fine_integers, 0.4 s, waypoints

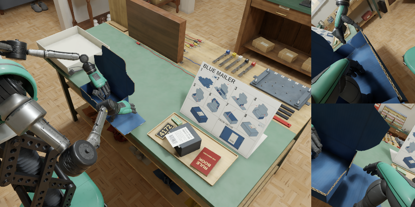R 446 -153 868, 4 23 -97, 100 1 4, 96, tips 16 -13 123, 22 106 124, 4 106 126, -13 107 122, -28 104 102. L 458 80 837, 1 0 -100, -8 100 0, 59, tips 15 -10 125, 21 -83 125, 4 -84 125, -13 -85 121, -28 -87 109. Base. Camera -26 -940 1847, 47 53 -71, 74 -67 0
44591,-15329,86772,-21015,-21264,-2931,9600,1639,-1289,12270,2151,10552,12410,381,10633,12560,-1255,10673,12173,-2827,10417,10227,45795,7968,83731,-1188,31337,-19,5915,1461,-958,12468,2098,-8329,12535,410,-8417,12509,-1257,-8520,12132,-2757,-8680,10925,0,0,0

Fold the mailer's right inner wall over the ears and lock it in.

38528,-20345,85945,-23674,-23561,-5148,9600,1552,-1224,12282,2108,10637,12321,385,10664,12514,-1258,10706,12128,-2833,10413,10230,45698,8153,82902,-1120,31342,-68,5763,1259,-1266,12476,2090,-8494,12545,385,-8616,12623,-1262,-8611,12131,-2743,-8833,10945,-25,4,-1
